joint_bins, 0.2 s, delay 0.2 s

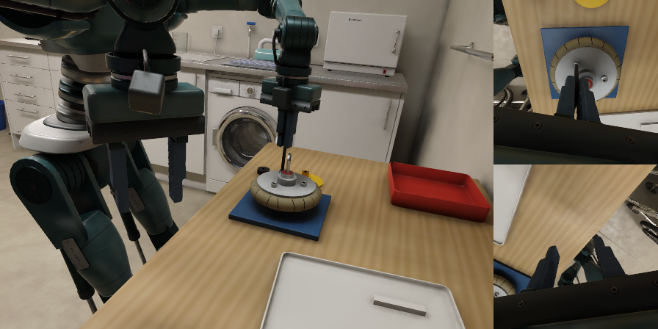R joints 72 96 -77 125 -92 84 -100, 307 -410 183, 0 0 -100, -77 -64 0, 49. L joints 94 5 -105 84 -84 75 -37, 437 -47 144, -1 -1 -100, 91 -42 0, 5. Torso joints 438. Base. Camera 463 -737 371, -14 91 -38, 98 17 6

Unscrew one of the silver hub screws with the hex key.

128 128 128 128 128 128 128 113 129 128 126 127 129 127 216 0 128 128 128 128
